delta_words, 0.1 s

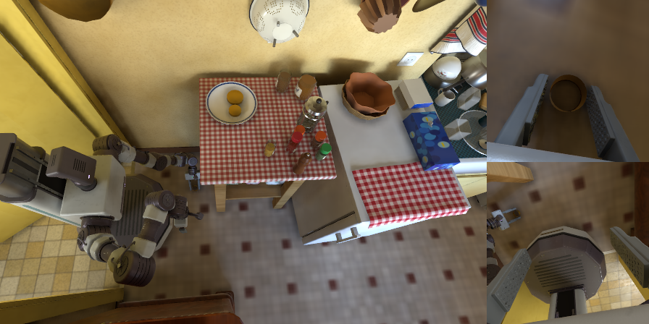R -177 1212 237, 0 100 0, 7 0 -100, 104. L -213 1845 571, 9 72 -69, -99 0 -13, 49. Camera 1856, 7 92 39, 100 -7 0

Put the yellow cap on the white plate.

R tipaway 0 L right 0 tipaway 0 close 14
